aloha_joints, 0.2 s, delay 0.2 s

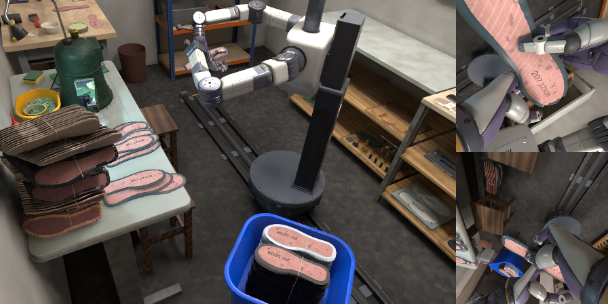R joints 95 6 -101 55 -40 79 -80, 553 121 893, -55 81 -22, 7 -22 -97, 0, tips 15 38 124, 20 52 126, 4 51 124, -13 48 122, -28 49 109. L joints 74 53 -74 106 -50 67 -73, 442 56 918, -39 -92 4, -9 8 99, 46, tips 15 -16 124, 21 -78 126, 4 -77 125, -12 -78 122, -28 -80 109. Torso joints 541. Base. Camera -275 1541 1706, 31 -69 -65, -89 -45 6
[1.288, 0.931, -1.293, 1.858, -0.864, 1.164, -1.282, 0.48, 0.015, -0.016, 0.124, 0.021, -0.078, 0.126, 0.004, -0.077, 0.125, -0.012, -0.078, 0.122, -0.028, -0.080, 0.109, 1.656, 0.112, -1.759, 0.956, -0.690, 1.387, -1.401, 0.00, 0.015, 0.038, 0.124, 0.020, 0.052, 0.126, 0.004, 0.051, 0.124, -0.013, 0.048, 0.122, -0.028, 0.049, 0.109, 0.541, 0.000, 0.000, 0.000]

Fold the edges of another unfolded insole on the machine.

[1.246, 1.082, -1.260, 1.944, -0.826, 1.194, -1.334, 0.48, 0.015, -0.016, 0.124, 0.021, -0.078, 0.126, 0.004, -0.078, 0.125, -0.013, -0.078, 0.122, -0.028, -0.080, 0.109, 1.658, 0.138, -1.759, 0.993, -0.690, 1.352, -1.371, 0.00, 0.016, 0.052, 0.119, 0.020, 0.042, 0.122, 0.004, 0.050, 0.123, -0.012, 0.045, 0.121, -0.028, 0.050, 0.109, 0.541, 0.000, 0.000, 0.000]
